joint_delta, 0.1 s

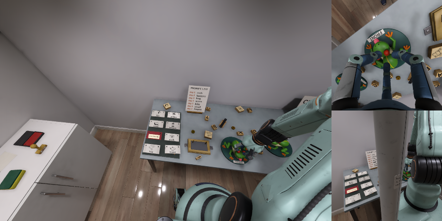R joints 34 29 130 7 18 -69, 306 -209 100, 0 0 -100, 87 49 0, 27, tips 0 -21 146, 18 11 146, -18 11 146. Torso joints 324. Base. Camera 42 218 768, 60 7 -79, 11 -99 0

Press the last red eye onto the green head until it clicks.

R502443499484559516501t500499501i500500501m499500501 B500500500
